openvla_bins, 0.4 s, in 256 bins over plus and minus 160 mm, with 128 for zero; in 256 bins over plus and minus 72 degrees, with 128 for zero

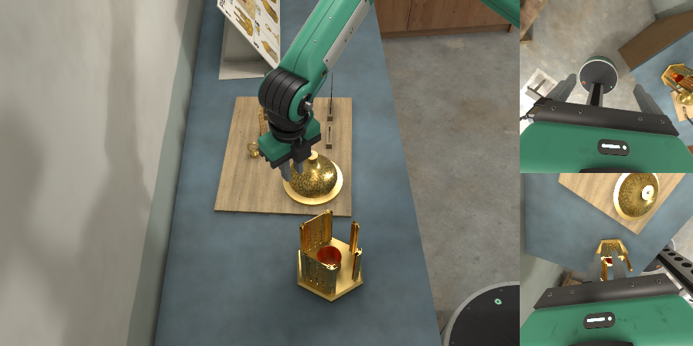R 64 -4 963, 10 60 80, 82 -50 27, 20. L 364 281 528, 10 59 80, -65 -57 50, 110. Base. Camera 1026, -10 -59 -80

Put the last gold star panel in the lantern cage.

110 77 182 131 142 147 46 128 127 128 128 128 128 255 128 128 128
